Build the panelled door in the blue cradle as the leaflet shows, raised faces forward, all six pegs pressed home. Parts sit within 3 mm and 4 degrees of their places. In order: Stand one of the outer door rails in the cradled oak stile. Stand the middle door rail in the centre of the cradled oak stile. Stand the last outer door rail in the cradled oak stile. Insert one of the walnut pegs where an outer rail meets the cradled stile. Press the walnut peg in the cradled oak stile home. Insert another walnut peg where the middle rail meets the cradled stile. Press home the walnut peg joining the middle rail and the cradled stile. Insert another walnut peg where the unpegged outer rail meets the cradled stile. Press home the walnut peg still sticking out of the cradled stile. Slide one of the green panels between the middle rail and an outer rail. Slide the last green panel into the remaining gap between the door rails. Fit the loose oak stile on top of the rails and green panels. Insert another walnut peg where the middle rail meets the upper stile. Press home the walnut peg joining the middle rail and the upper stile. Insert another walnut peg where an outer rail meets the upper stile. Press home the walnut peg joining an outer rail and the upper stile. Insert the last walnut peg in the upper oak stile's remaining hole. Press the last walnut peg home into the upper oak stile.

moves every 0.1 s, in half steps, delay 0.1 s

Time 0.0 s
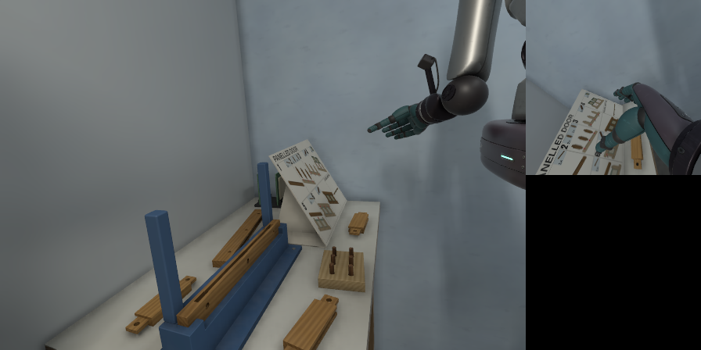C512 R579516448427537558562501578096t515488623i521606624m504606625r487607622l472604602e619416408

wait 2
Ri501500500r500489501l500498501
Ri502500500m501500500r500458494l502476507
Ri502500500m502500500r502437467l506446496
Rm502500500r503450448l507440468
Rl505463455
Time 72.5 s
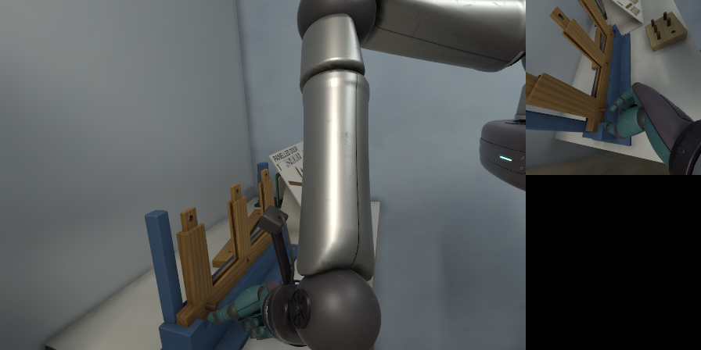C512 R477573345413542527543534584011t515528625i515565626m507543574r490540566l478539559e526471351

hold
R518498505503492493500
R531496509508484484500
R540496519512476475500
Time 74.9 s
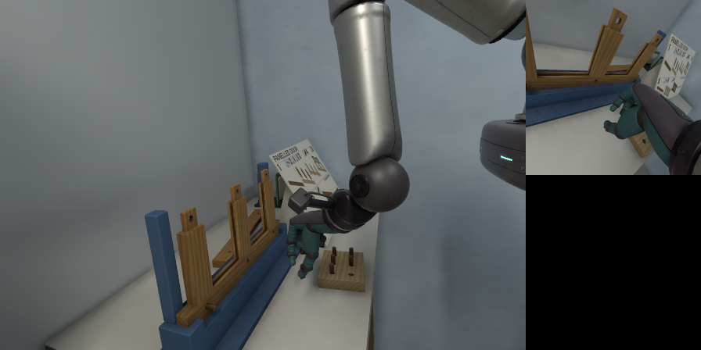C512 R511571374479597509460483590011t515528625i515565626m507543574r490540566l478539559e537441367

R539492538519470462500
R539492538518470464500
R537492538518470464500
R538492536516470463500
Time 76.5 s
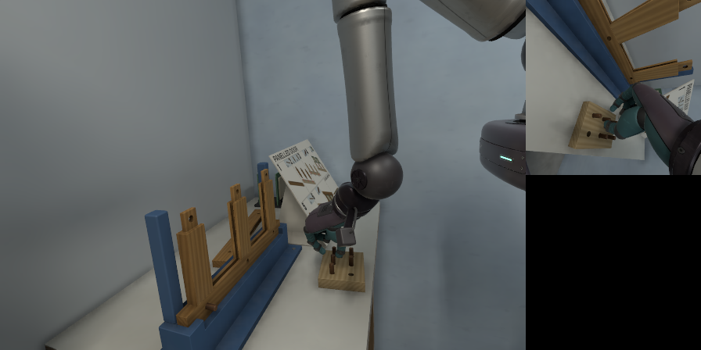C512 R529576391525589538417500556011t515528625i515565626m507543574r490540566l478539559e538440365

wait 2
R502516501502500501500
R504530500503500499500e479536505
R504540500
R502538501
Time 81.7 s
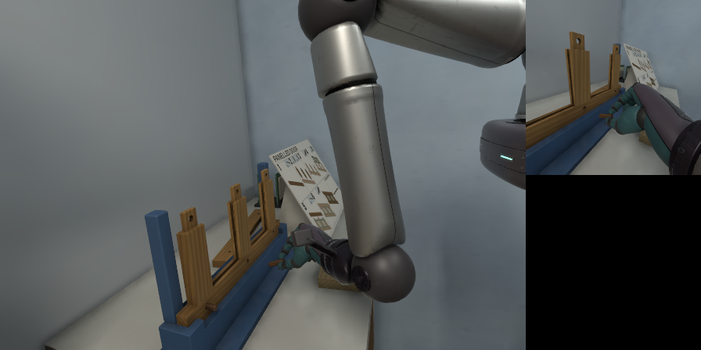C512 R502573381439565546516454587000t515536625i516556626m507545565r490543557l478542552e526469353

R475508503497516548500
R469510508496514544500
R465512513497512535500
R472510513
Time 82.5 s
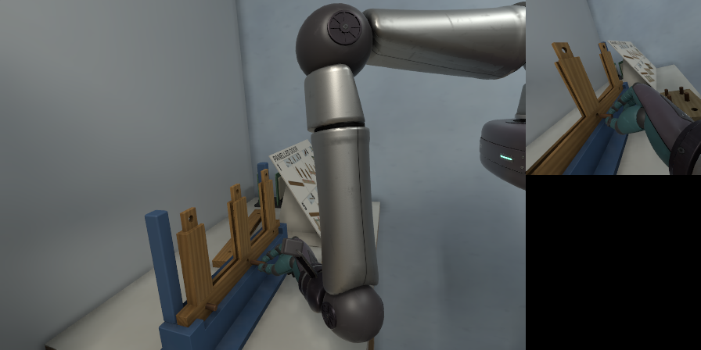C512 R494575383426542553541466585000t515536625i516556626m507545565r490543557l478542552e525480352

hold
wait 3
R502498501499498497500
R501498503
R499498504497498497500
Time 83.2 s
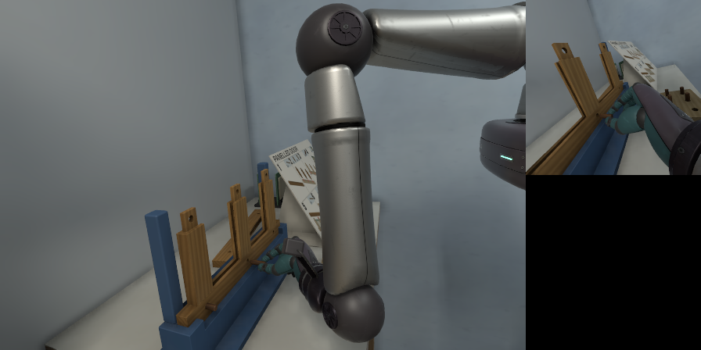C512 R494574383426542552540466585000t515536625i516556626m507545565r490543557l478542552e525480352

R496498505499498497500
R493498506
R492498505
R491498507
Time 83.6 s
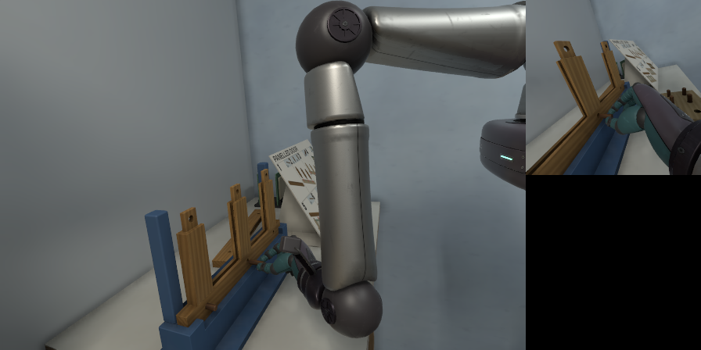C512 R493574384426544551539466586000t515536625i516556626m507545565r490543557l478542552e525479352

R492498505
Rt502510497
hold
R501500503
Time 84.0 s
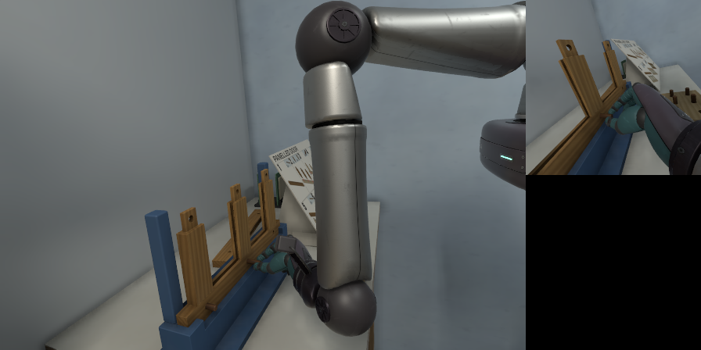C512 R491574384426544551539466586000t515537625i516556626m507545565r490543557l478542552e525479353

hold
hold
hold
R497498503
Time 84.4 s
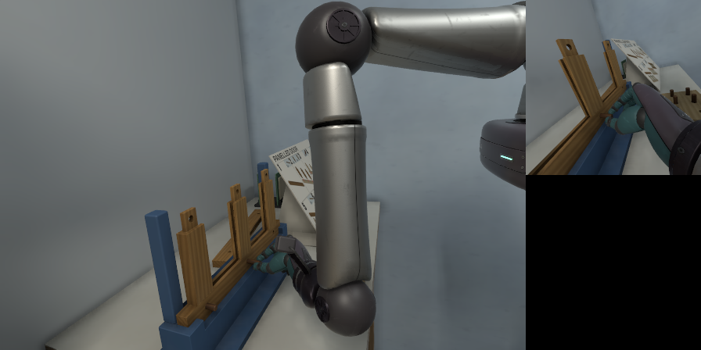C512 R491575384426544551539466586000t515537625i516556626m507545565r490543557l478542552e525479353

R492498505
R488498508
R486498508t501508498i501493498
R491498507t500503499i500498499
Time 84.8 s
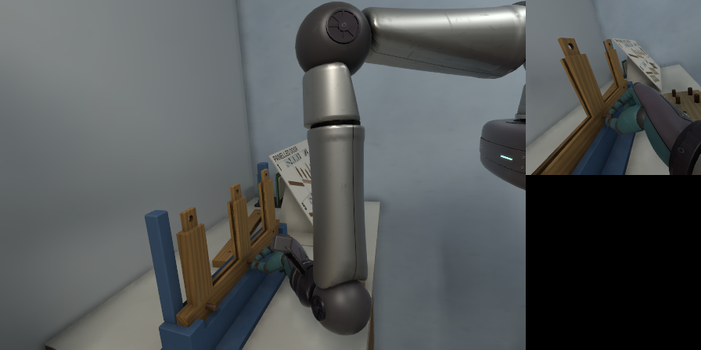C512 R489574385426544551539466585000t515537625i516556626m507545565r490543557l478542552e525479353

Rt500499500i500501500
Rt500497500i499503500
Rt500495500i499505500
Rt500495499i499505499m500498503r500500503l500499501
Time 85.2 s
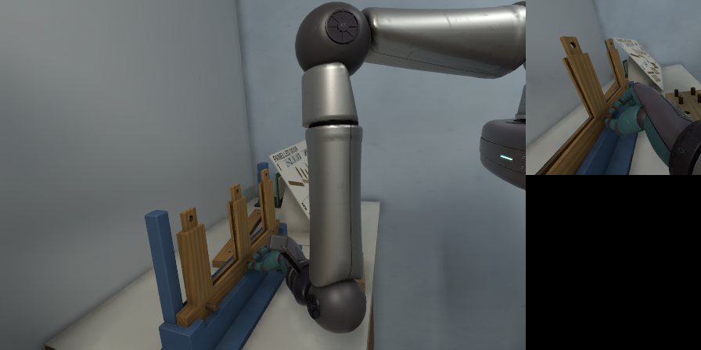C512 R489574386426544551539466586002t515534625i516559626m507545565r490543557l478542552e525479354

Rt500498499m500498504r500500504l501497503
Ri500501500m500498505r499500504l500499503
R505500498t500498500i500503500m499501506r500498505l501498503
R516500491l501499503
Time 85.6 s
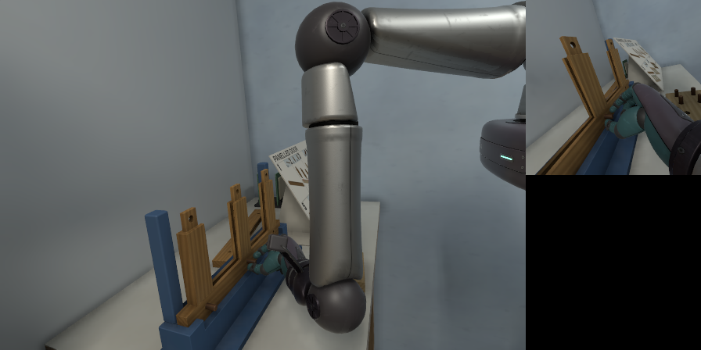C512 R489574386426544551539466586006t515531624i515563625m507542569r490542561l478540555e525479354

R527504480m500501504r500498503l501499503
R525508469r500500502
R513512464t500499500m500500501
R499508474r500500501l500500501
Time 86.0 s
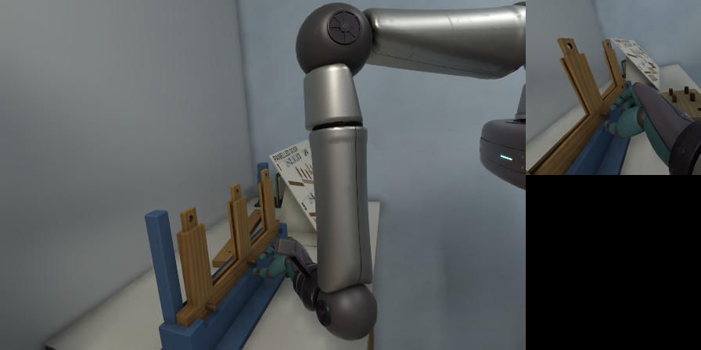C512 R492576382426544551539466586010t515529624i515565625m507543574r490541566l479538558e525481351

R490504488
R485500501l500501501
R479500509
R476498512
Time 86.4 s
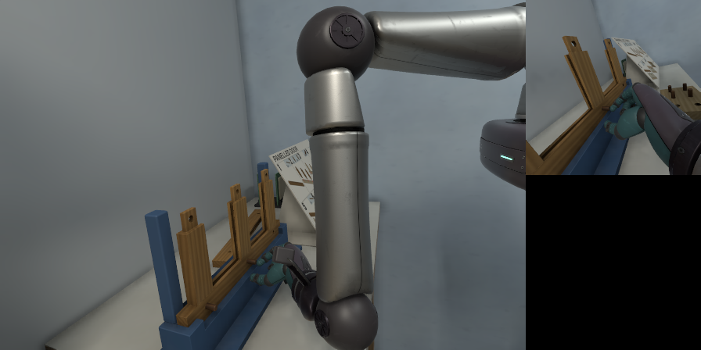C512 R490576380426544551539466585010t515528624i515565625m506543574r490540566l479539559e525482351

R471498515499498502500
R471498515i500501501
R474500512
R487500506
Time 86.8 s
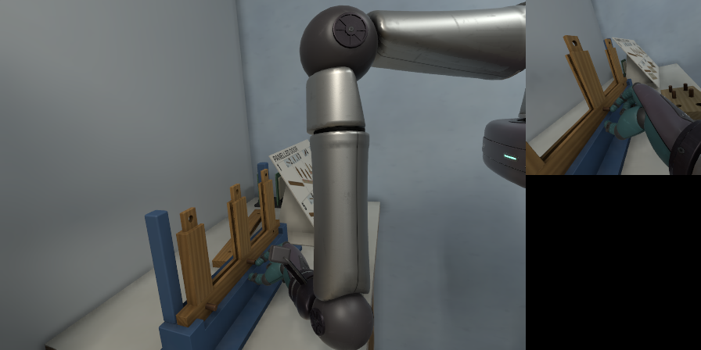C512 R489576380427544552540466585010t515528624i515564624m506543574r490540566l479539559e525482351

R500500500
R515500495i500502501
R524500492i500502501
R526500493500498500500
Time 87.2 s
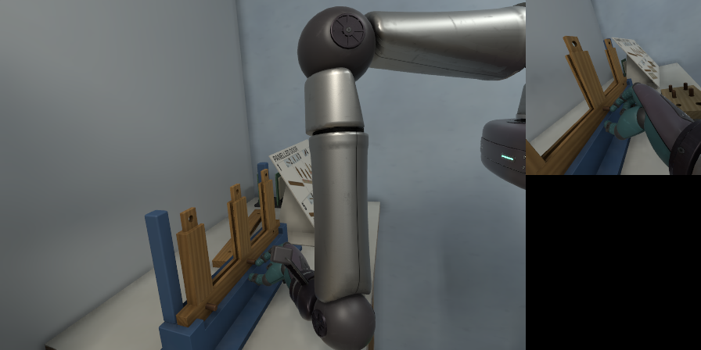C512 R490576380426543551539466586011t515528624i515566626m506543574r490540566l479539559e525482351

hold
Ri500499499
hold
hold
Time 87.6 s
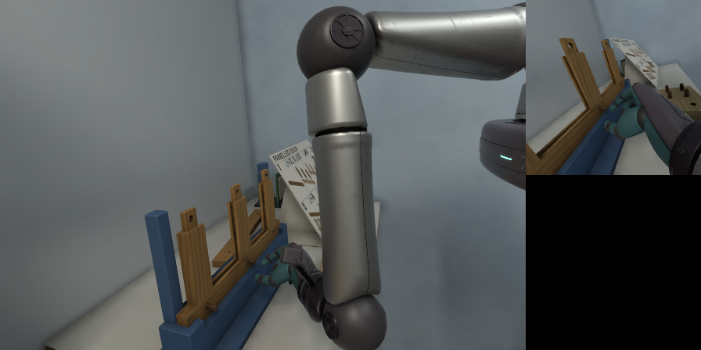C512 R492576379426543551539466586011t515528624i515566625m506543574r490540566l479539559e525482350

hold
R517496500500496489500
R530492501502490477500
R536490505503484465500
R536488512505482459500
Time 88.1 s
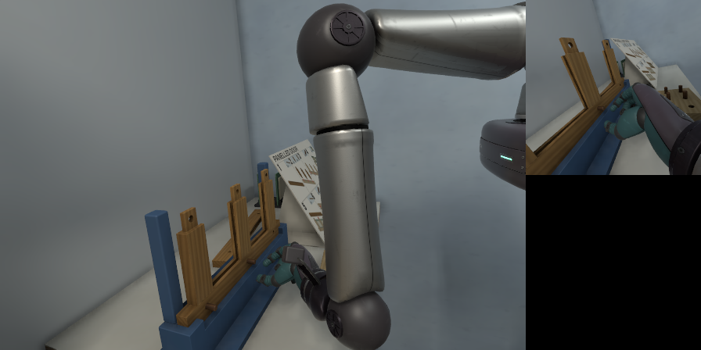C512 R495576379427548549534463587011t515528624i515565625m506543574r490540566l479539559e525479350

R534486517504480455500
R533486519504480455500
R533484521504480455500
R533486521504480455500
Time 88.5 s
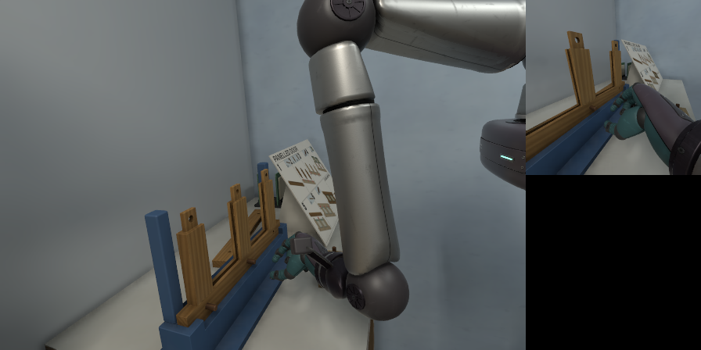C512 R500575380434562543517456588011t515528624i515565625m506543574r490540566l479539559e526472352

R532486523503478452500
R532486523503478452500
R534486524503478452500
R534486524504478455500
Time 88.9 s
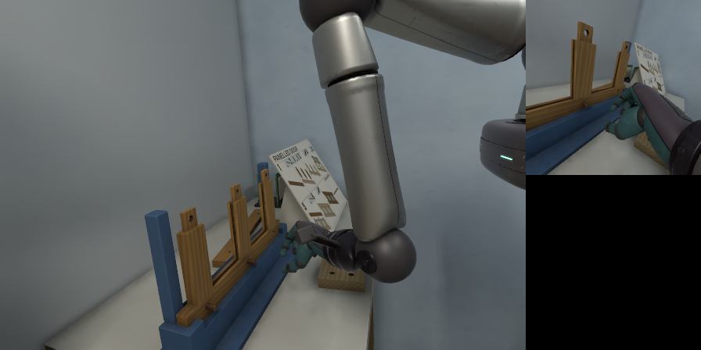C512 R505573384449578537492453588011t515528624i515565625m506543574r490540566l479539559e528461355

R536486522504478455500
R535488522504478455500
R536488524504478455500
R536488524504478455500
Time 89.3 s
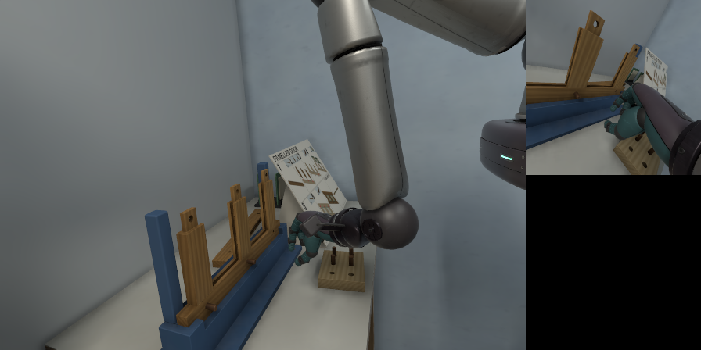C512 R510572387463586534473455585011t515528624i515565625m506543574r490540566l479539559e530455358

R536488524504476455500
R536488524503476454500
R538490525503476454500
R538490525503476454500
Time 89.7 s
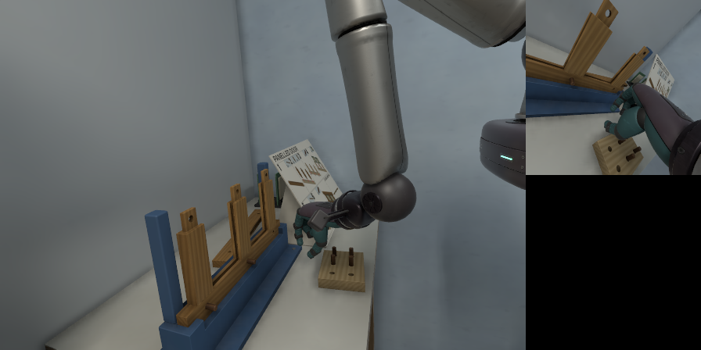C512 R517571391484593533449464578011t515528624i515565625m506543574r490540566l479539559e535445361

R538490525504476455500
R538492525504476455500
R537492527504474456500
R537494527502474456500
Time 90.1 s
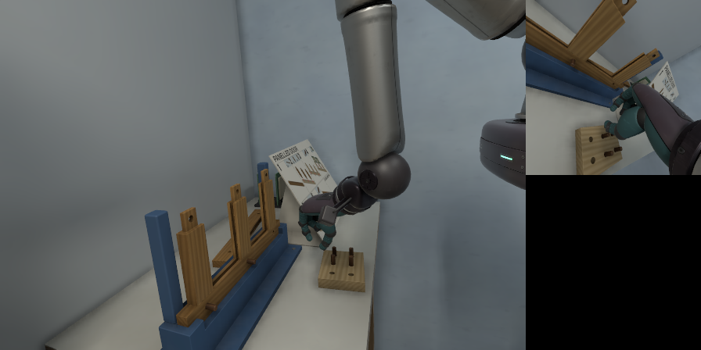C512 R523569395503594534432477570011t515528624i515565625m506543574r490540566l479539559e539438362

R535494526502474456500
R534500524501474458500e518478509
R530524522502480467500e497510514
R524548520500486478500
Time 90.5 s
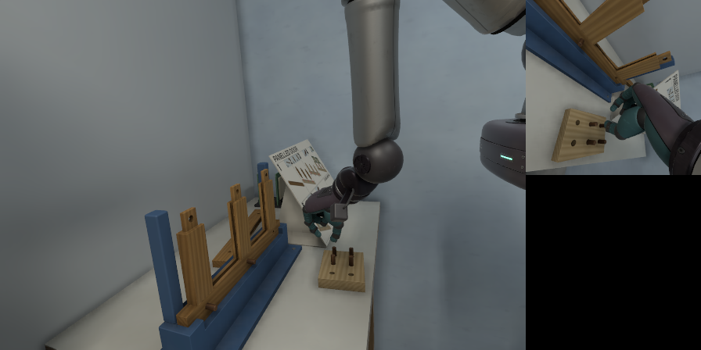C512 R529569398518591536421492560011t515528624i515565625m506543574r490540566l479539559e541435363

R516548515500494489500
R509532510
hold
hold
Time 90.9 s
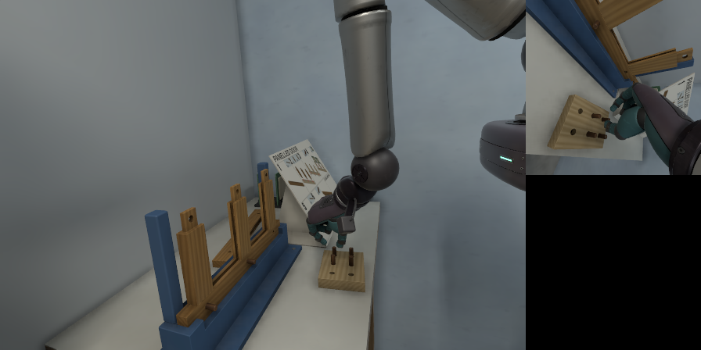C512 R532575401525589537417500556011t515528624i515565625m506543574r490540566l479539559e538440366

hold
hold
hold
R502516501
R504532501503500499500
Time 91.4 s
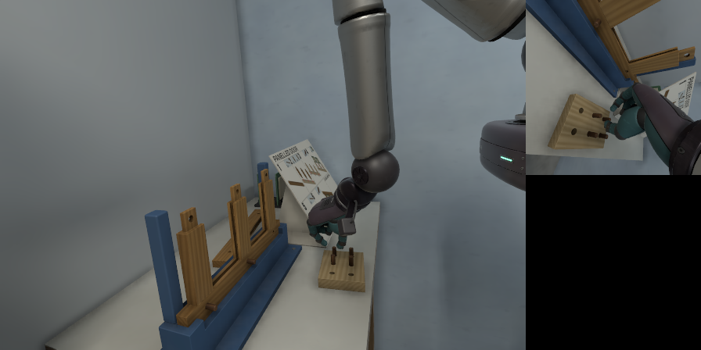C512 R532576401525589538417500556011t515528624i515565625m506543574r490540566l479539559e538441366

R504542501
R502540501
R503526499
R503514499t500504500i500497500
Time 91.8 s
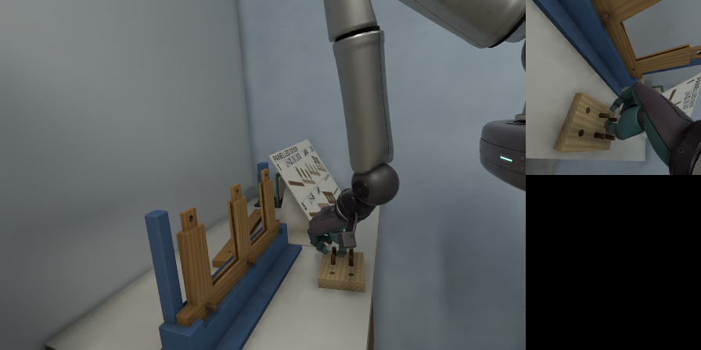C512 R532582401526589539417500556011t515528624i515565625m506543574r490540566l479539559e535446366

R502506501
Rt500504500i500497500
Rt500504500i500496500
R504500501t500504500
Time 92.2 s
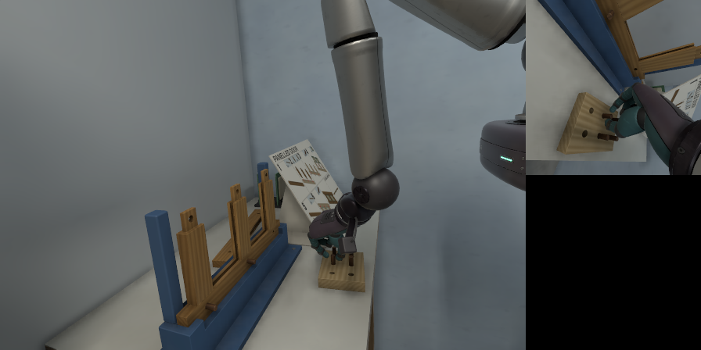C512 R532583401526589539417500556004t515533624i516562625m506543574r490540566l479539559e534449366

R504500501t500504500i500496500
Rt500504500i500496500
Rt500504500i500496500
Rt500502499i500498499
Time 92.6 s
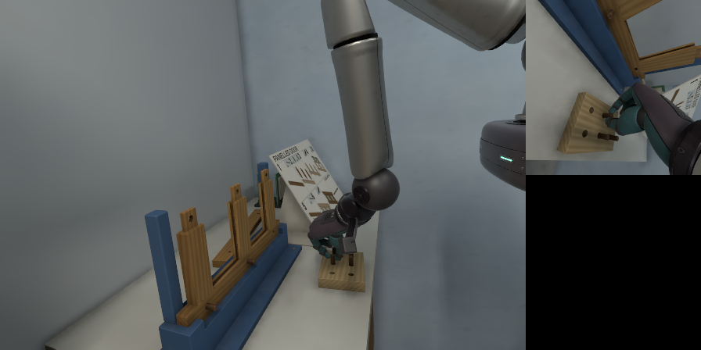C512 R532583401526589539417500556000t515536625i516559626m506543574r490540566l479539559e533449366

Rt501506498i501494498m500500498r500500498l500500498
Rm500500497r500500497
Rt501507498i501493498m500500497r500500497l501500497
Ri501494498m500500497r500500497
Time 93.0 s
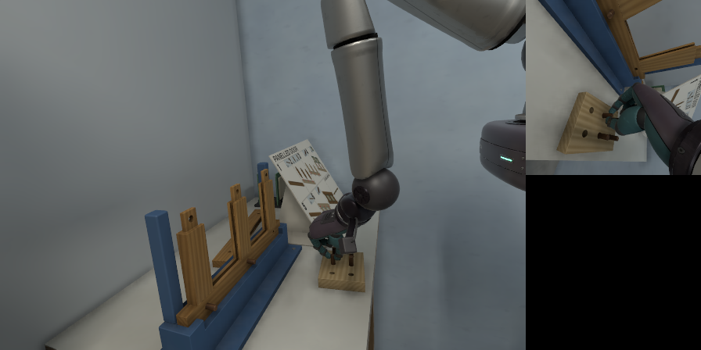C512 R532583401526589539417500556000t515537624i516557625m506544572r490540563l479539557e533449366

Rm500500497r500500497l501501498
Rm500500497r500500497l500500498
hold
Rt501508498m500500497r500501497l500500498
R502496501
R502484501
R502470501499500502500t501507498m500501498r499501499l500501499
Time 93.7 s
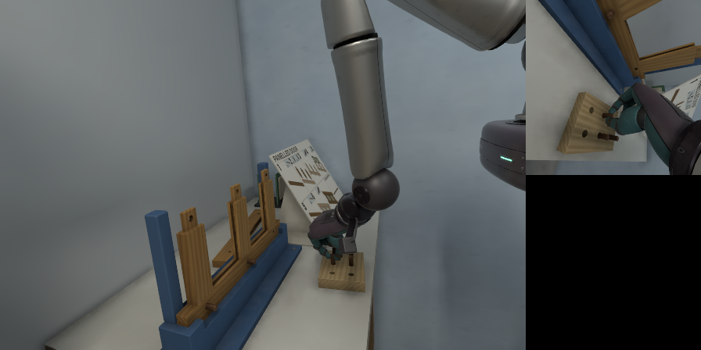C512 R532583401526589539417500556000t515537624i516558625m506544566r490541558l479540553e534448366

R497462501500506511500
R495462502500512522500
R489468502501520530500
R486476503501524537500
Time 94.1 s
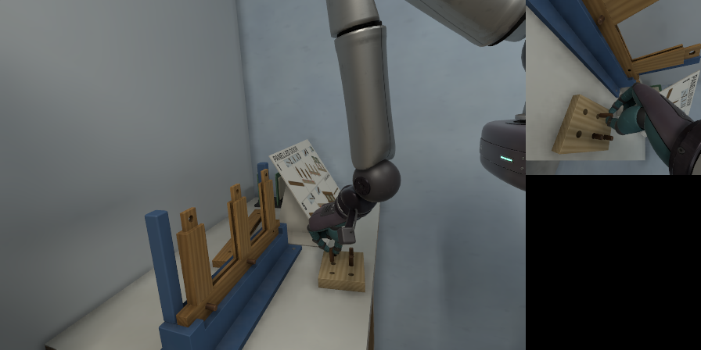C512 R531578401521590538419495559000t515537624i516558625m506545565r490542558l478541552e536444366

R483482504501528541500
R483486506501528543500
R482488508500528545500
R482490508500526545500
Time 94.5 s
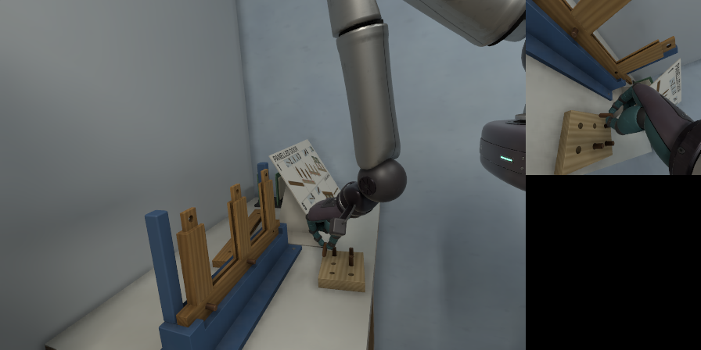C512 R528575402507593536432478570000t515537624i516558625m506545565r490542558l478541552e535446368

R484492509500526545500
R484492509500526545500
R485494511499524547500
R485496511497524546500
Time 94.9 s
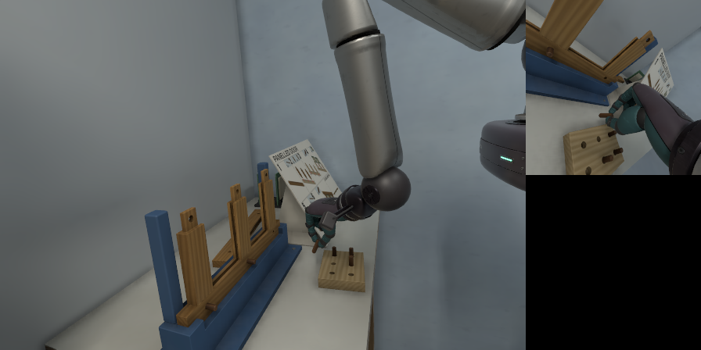C512 R524574403490592537449463578000t515537624i516558625m506545565r490542558l478541552e533450370

R487498512497524546500
R486498514497524546500
R488498515499522547500
R487498517499522547500
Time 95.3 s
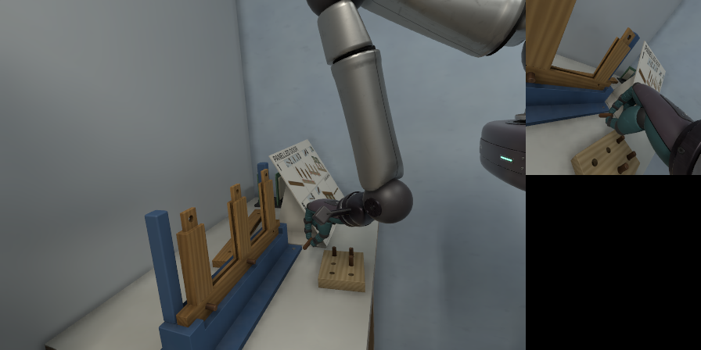C512 R521573405472588538471454584000t515537624i516558625m506545565r490542558l478541552e531456372

R489500517499520549500
R489500517497520548500
R491502518497520548500
R490502520497520548500
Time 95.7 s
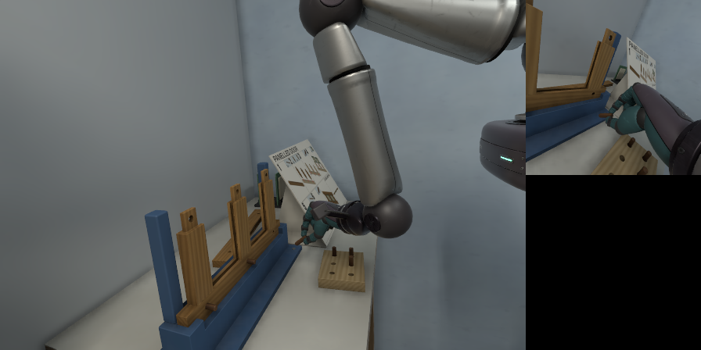C512 R518573407457580541490450586000t515537624i516558625m506545565r490542558l478541552e530462373

R490504520497520548500
R490504520497518548500
R490504522497518548500e498548529
R490506522497518548500
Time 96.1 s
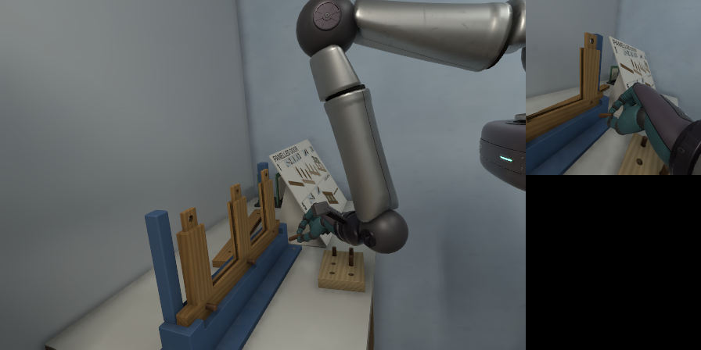C512 R516573410442568546512452587000t515537624i516558625m506545565r490542558l478541552e528469376

R489506524496518550500
R487510523497516548500
R480512524497514542500
R473512526498512533500
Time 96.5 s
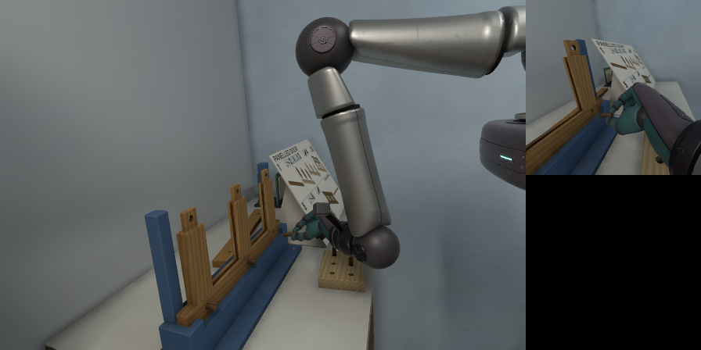C512 R513573414431551551532459585000t515537624i516558625m506545565r490542558l478541552e528476381

R477508521498508523500
R487504512
hold
hold
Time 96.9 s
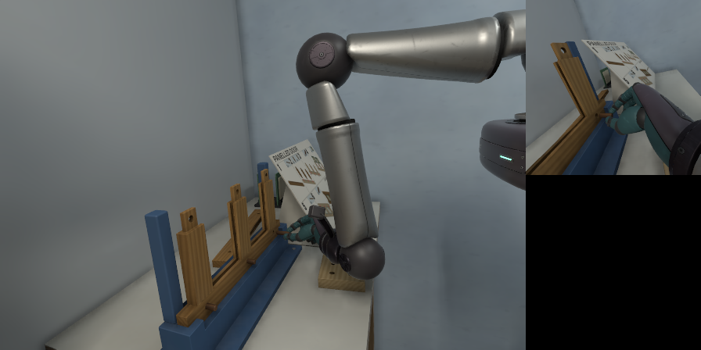C512 R509575417427541554543466584000t515537624i516558625m506545565r490542558l478541552e529481383

hold
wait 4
R502500501499500497500
R502500501498498495500
R499498504
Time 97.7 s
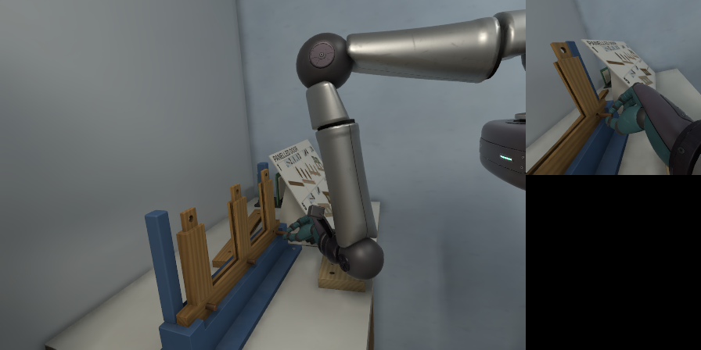C512 R509575417427542554543466584000t515537624i516558625m506545565r490542558l478541552e529481383

R494498504
R492498505
R492500505
R492500505
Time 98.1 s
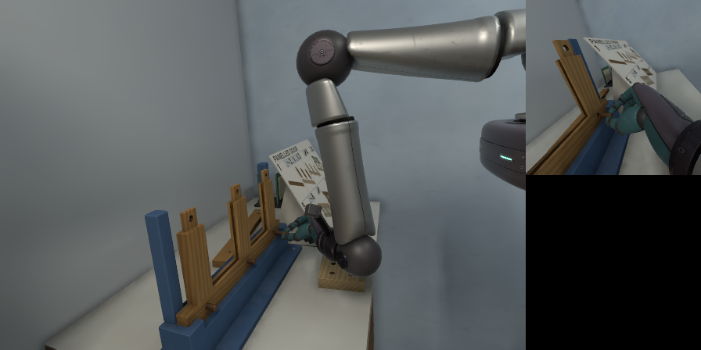C512 R508575418427543553541466585000t515537624i516558625m506545565r490542558l478541552e529480383

R492498505
hold
hold
hold
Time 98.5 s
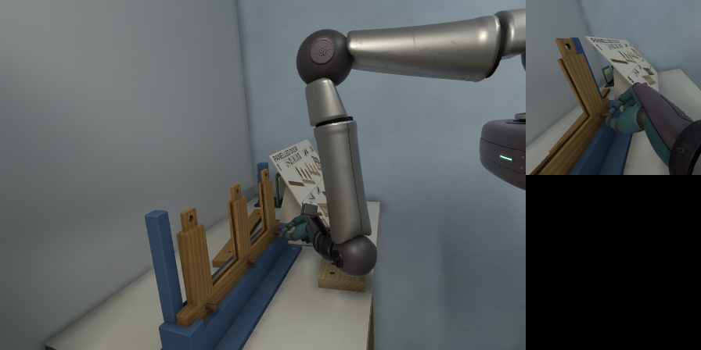C512 R506575418427543553541466585000t515537624i516558625m506545565r490542558l478541552e529479383

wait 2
R497500503
R493500506
R489500507
R488498508t501505498i501495499
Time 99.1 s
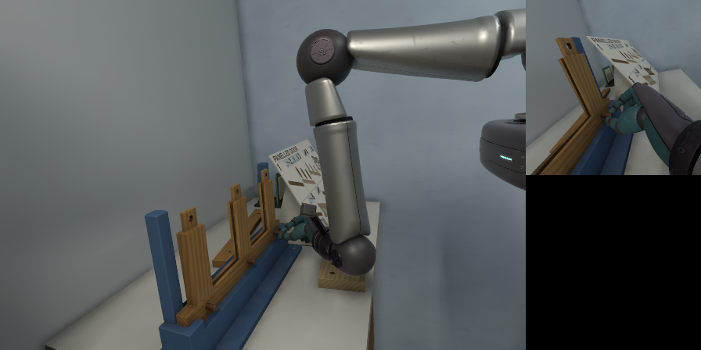C512 R506575419427543553541466585000t515537624i516558625m506545565r490542558l478541552e529479383

R492498505t500502500i500498500
Rt500499500i500501500
Rt500497500i500503499
Rt500497500
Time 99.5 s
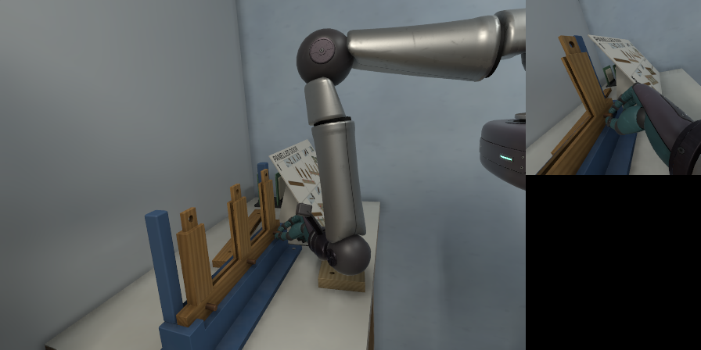C512 R504575420427543553541466585000t515536625i516559626m506545565r490542558l478541552e529479383

Ri499503500
R503500499t500494500i499504501m500499503r500500502l500500502
R514500490t500495500m500499505r500499504l500499504
R524502481t500496500i500503500m500501504l500499503
